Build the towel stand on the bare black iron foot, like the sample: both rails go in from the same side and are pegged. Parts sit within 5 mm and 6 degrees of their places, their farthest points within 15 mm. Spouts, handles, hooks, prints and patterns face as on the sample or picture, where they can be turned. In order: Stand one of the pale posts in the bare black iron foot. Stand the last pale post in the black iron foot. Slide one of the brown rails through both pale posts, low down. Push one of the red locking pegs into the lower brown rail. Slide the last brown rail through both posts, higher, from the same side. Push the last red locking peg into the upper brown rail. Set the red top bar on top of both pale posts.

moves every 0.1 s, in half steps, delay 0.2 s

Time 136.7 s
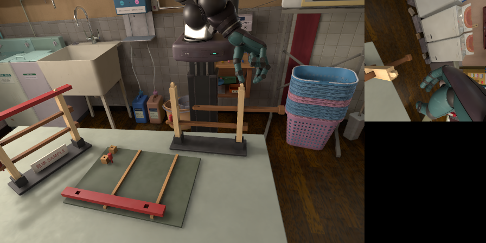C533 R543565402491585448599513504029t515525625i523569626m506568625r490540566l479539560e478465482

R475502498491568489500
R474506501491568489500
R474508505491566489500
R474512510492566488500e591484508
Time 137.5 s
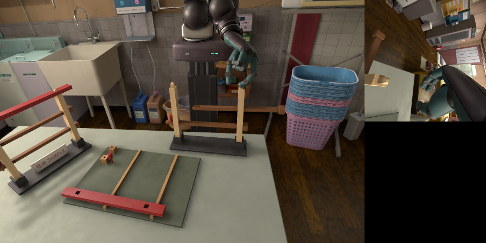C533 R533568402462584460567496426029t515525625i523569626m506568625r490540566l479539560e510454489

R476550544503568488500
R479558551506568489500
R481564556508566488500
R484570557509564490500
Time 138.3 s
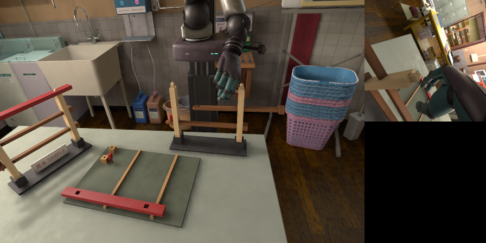C533 R526586417457590496499495400029t515525625i523569626m506568625r490540566l479539560e520460476

R489544516504516498500
R492530508
R495518504
hold
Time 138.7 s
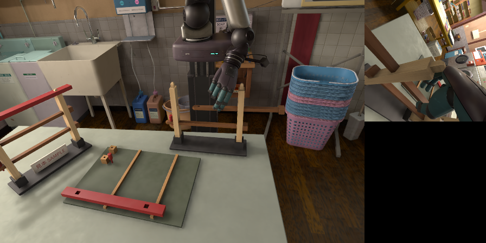C533 R524597422459591509478500402029t515525625i523569626m506568625r490540566l479539560e523467466

hold
R499500503
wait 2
Rt501510499i498493500m498491500
hold
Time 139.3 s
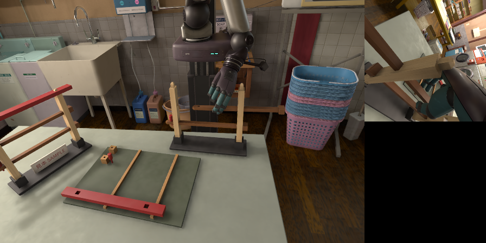C533 R524599423460591509477500403029t515525625i523569626m506568625r490540566l479539560e524468464

Rt501509500i498492500m499492500
Rt500504500i499494500
Rt500506500m500495499
Rt500508499i500495499m500493498
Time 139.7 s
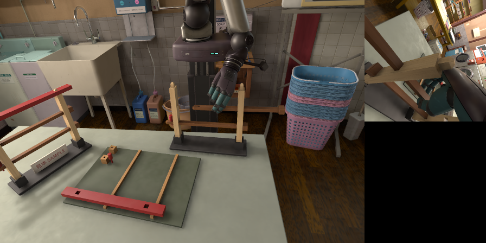C533 R524599423460591509477500403014t516532625i521562626m504561626r490540566l479539560e524468464

Rt500511498i500493498m500491498
Rt500513496i500492497m500491497
Rt500514495i500491497m500491496
Rt499514495i499492497m500492495
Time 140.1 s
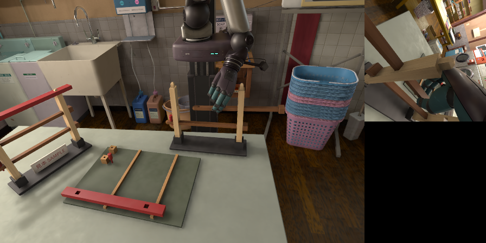C533 R524599423460591509477500403012t516532626i521560626m504559626r490540566l479539560e524468464

hold
hold
hold
R493498503
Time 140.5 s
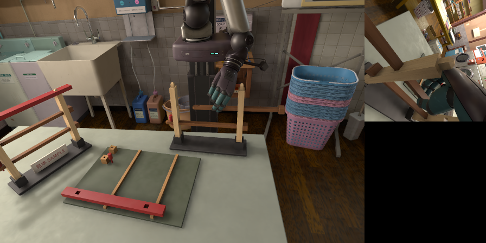C533 R524599423460591509477500403011t516532625i521558625m503557625r490540566l479539560e524468464

R488498503503500501500
R478498505e485498500
R471498509505498502500
R463498510505498502500
R463496510505498502500
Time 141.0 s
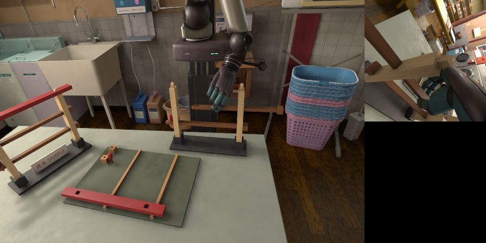C533 R522599423459591511477501403011t515532625i521558625m503557625r490540566l479539560e522468465

R462496508505498502500
R465496509505498502500
R470498507
R478498505503498501500
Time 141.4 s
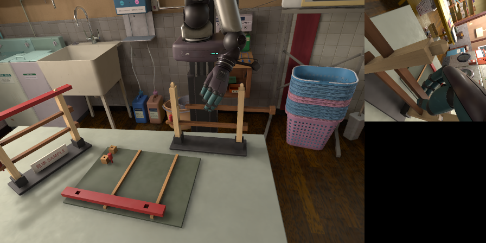C533 R516599424458590513479504402011t515532625i521558625m503557625r490540566l479539560e519467466

hold
hold
R497500503
hold
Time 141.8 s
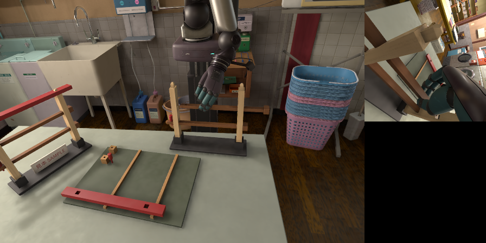C533 R512599425457589514480506402011t515532625i521558625m503557625r490540566l479539560e518466466

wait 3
R495498504502500499500
R493500503
R487500506504500498500
R483500505
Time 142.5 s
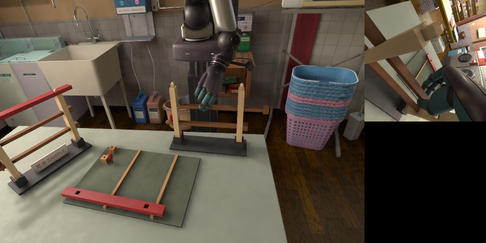C533 R512599425457589515480506402011t515532625i521558625m503557625r490540566l479539560e517466466

R479500507
R477498508
R474498510
R469498509
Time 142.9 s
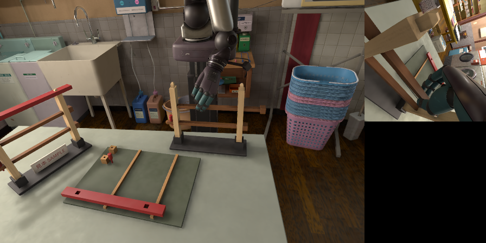C533 R509599426458589516480508402011t515532625i521558625m503557625r490540566l479539560e516466467

R463500510
R459500512
R456498513
R459498512
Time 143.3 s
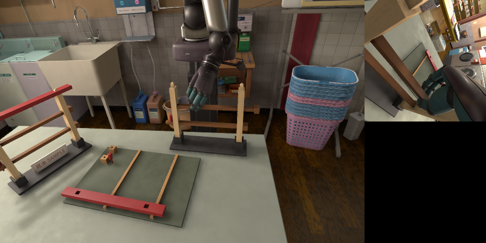C533 R503599427458589516480508402011t515532625i521558625m503557625r490540566l479539560e513465468

R467498510
R477500508
R485500507
hold
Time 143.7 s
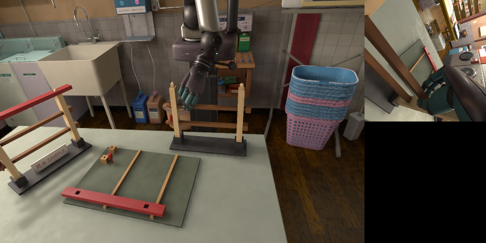C533 R498599428458589516480508402011t515532625i521558625m503557625r490540566l479539560e511464469

hold
R499498503
hold
Rt498503499i501500500m501501500
Rt499501500i501500500
Rt500499500i500501500m500501500
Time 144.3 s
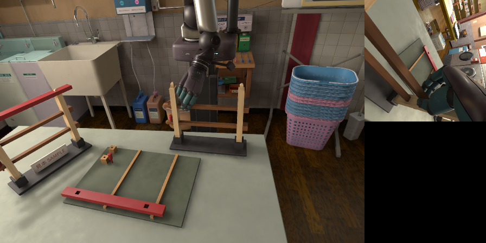C533 R497599429458589516480508402011t515532625i521558625m503557625r490540566l479539560e510464469

Rt500497500i499502500m499502500
Rt500495500i499504500m499504500
Rt500490499i500511500m500510500
Rt500494499i502509500m502509500
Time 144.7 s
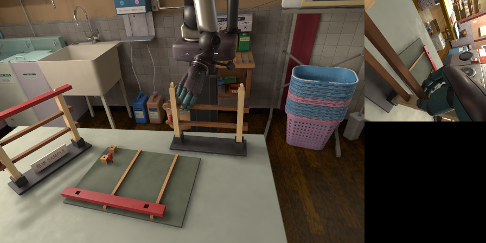C533 R497599429458589516480508402016t515529625i521561626m503560625r490540566l479539560e510464469

Rt500497499m503506500
Ri502501500
Rt500501500m501501500
Ri501500500m501501500
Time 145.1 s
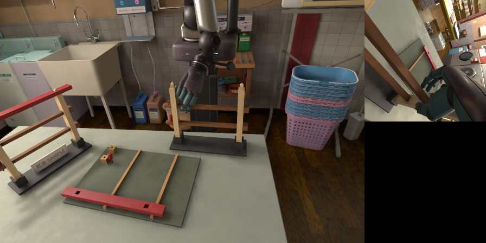C533 R497599429458589516480508402032t515522624i522570626m505569625r490540566l479539560e510464469

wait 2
R500488500499502498500
R502472499495504498500
R503442492486506498500
R503420488477508497500
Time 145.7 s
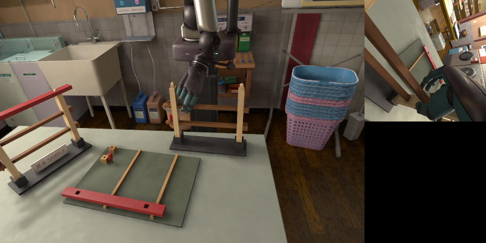C533 R497598429458590516479508403032t515523624i523570626m506570625r490540566l479539560e511463471

R495404478465510496500
R484406474457512493500
R471422469454512490500
R461444467452512491500
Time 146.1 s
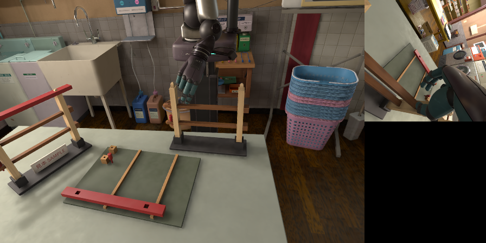C533 R497585425461592504474494404032t515523624i523570626m506571625r490540566l479539560e511456485

R450468467454512490500
R442486469453510488500
R434500470454508485500
R429510473455506483500
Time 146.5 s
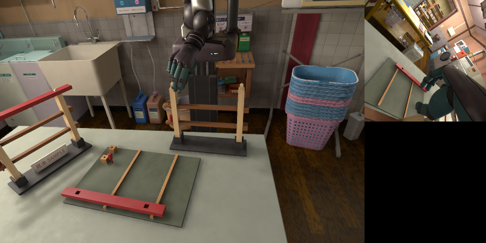C533 R491575418466592481467469411032t515523624i523570626m506571625r490540566l479539560e508455487

R422522473455504478500e408550431
R414532475456502476500
R405542479457500471500
R398550482459500466500
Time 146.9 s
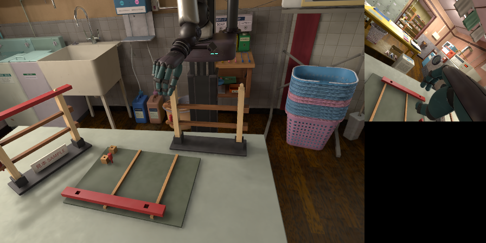C533 R480577413472588461460453421032t515523624i523570626m506571625r490540566l479539560e499460479

R393556486462498460500
R389560491469498455500
R387564498476498451500
R388566504482500449500
